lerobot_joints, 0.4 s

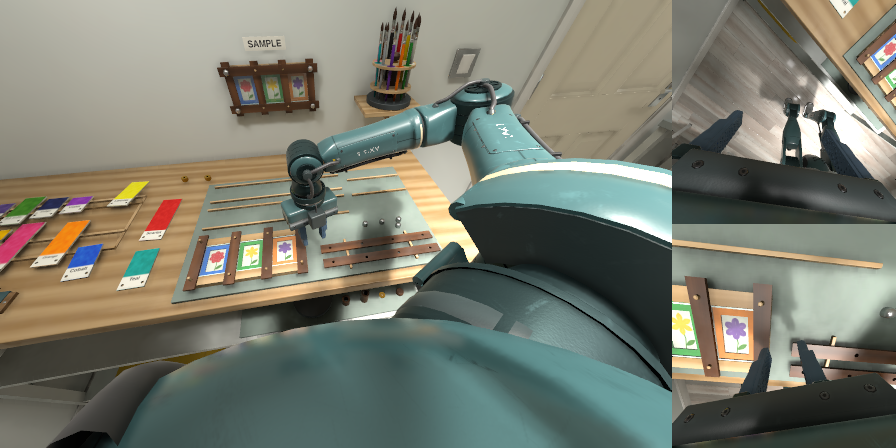R joints 90 57 -103 118 -97 78 74, 391 -231 922, 0 0 -100, -20 -98 0, 37. L joints 112 65 -85 126 -68 104 -116, 331 251 1129, 0 0 -100, 0 -100 0, 110. Torso joints 423. Base. Head -40 48. Camera 90 -51 1350, 51 -43 -74, -64 -77 0
{"right_j1.pos": 89.9, "right_j2.pos": 57.3, "right_j3.pos": -103.5, "right_j4.pos": 118.5, "right_j5.pos": -96.9, "right_j6.pos": 78.2, "right_j7.pos": 73.5, "right_grip.pos": 34, "left_j1.pos": 112.1, "left_j2.pos": 65.2, "left_j3.pos": -85.3, "left_j4.pos": 125.6, "left_j5.pos": -67.5, "left_j6.pos": 104.2, "left_j7.pos": -116.3, "left_grip.pos": 100, "t1.pos": 423.4, "forward.pos": 0.0, "left.pos": 0.0, "turn_left.pos": 0.0, "pan.pos": -40.0, "tilt.pos": 47.9}

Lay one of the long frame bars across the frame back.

{"right_j1.pos": 90.2, "right_j2.pos": 65.9, "right_j3.pos": -104.3, "right_j4.pos": 123.2, "right_j5.pos": -98.1, "right_j6.pos": 78.3, "right_j7.pos": 51.9, "right_grip.pos": 34, "left_j1.pos": 112.1, "left_j2.pos": 65.2, "left_j3.pos": -85.3, "left_j4.pos": 125.6, "left_j5.pos": -67.5, "left_j6.pos": 104.2, "left_j7.pos": -116.2, "left_grip.pos": 100, "t1.pos": 423.2, "forward.pos": 0.1, "left.pos": 0.2, "turn_left.pos": 0.0, "pan.pos": -39.8, "tilt.pos": 47.8}
